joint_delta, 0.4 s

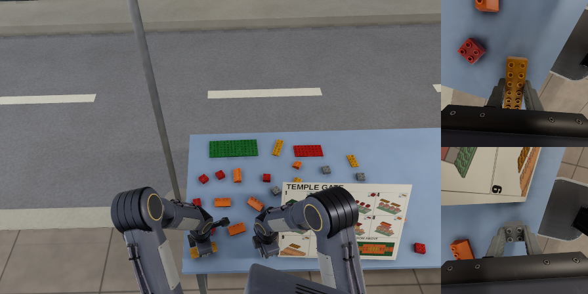R joints -33 55 -12 107 -19 29 113, 410 -32 45, 0 -1 -100, -94 -33 0, 30. L joints 2 43 3 115 -47 31 -29, 410 185 45, 0 0 -100, -95 -32 0, 30. Torso joints 516. Base. Camera -61 84 1185, 64 4 -77, 3 -100 -2

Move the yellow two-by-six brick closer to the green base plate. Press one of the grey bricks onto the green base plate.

R530396541542458564346470 L504368583508591635419470
